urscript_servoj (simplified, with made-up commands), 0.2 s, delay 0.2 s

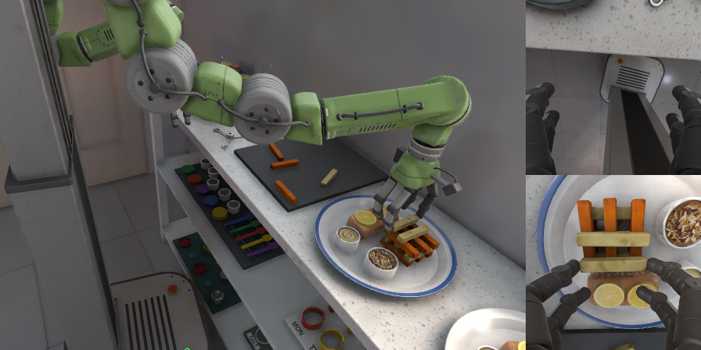R joints 21 12 50 41 133 130 -76, 554 -377 71, 0 0 -100, -99 -15 0, 72, tips 19 -44 147, 18 44 147, -18 36 147, -18 -36 147. L joints -5 -58 28 141 123 144 -129, 184 188 70, 0 0 -100, 22 -98 0, 126, tips 18 74 147, 18 -74 147, -18 -74 147, -18 74 147. Torso joints 812. Base. Camera 30 -806 565, 35 74 -58, 93 -37 9
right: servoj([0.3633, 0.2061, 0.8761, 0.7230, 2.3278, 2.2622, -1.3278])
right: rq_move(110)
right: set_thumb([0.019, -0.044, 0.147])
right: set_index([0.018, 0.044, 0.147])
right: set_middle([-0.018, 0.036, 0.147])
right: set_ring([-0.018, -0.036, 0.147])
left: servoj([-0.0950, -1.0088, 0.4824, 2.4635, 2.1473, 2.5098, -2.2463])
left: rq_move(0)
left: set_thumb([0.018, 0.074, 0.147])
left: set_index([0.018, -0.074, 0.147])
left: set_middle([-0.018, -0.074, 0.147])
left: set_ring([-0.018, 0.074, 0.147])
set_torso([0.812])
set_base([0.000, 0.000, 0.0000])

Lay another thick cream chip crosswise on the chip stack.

right: servoj([0.3636, 0.2130, 0.8584, 0.7220, 2.3383, 2.2472, -1.3168])
right: rq_move(97)
right: set_thumb([0.019, -0.046, 0.147])
right: set_index([0.018, 0.047, 0.147])
right: set_middle([-0.018, 0.039, 0.147])
right: set_ring([-0.018, -0.039, 0.147])
